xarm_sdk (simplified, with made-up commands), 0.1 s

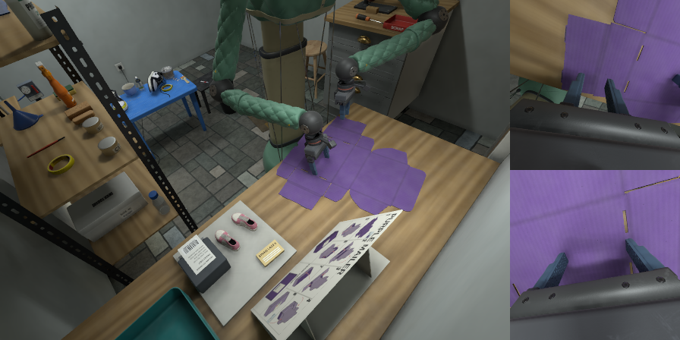R 646 -250 17, 23 13 -96, 49 -87 0, 100. L 488 -21 72, 18 -2 -98, 49 -87 11, 36. Base. Camera 1234 -705 860, -63 18 -76, 41 90 -13
right.set_servo_cartesian([645.8, -250.1, 16.9, 179.9, -15.2, 29.5])
right.set_gripper_position(770)
left.set_servo_cartesian([488.0, -21.1, 71.8, 173.7, -8.2, 30.2])
left.set_gripper_position(279)
base.move(0.0, 0.0, 0.0)

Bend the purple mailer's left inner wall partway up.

right.set_servo_cartesian([645.5, -249.0, 4.6, 180.0, -15.1, 29.3])
right.set_gripper_position(773)
left.set_servo_cartesian([486.9, 21.0, 46.6, 173.8, -8.3, 30.2])
base.move(0.0, 0.1, 0.0)
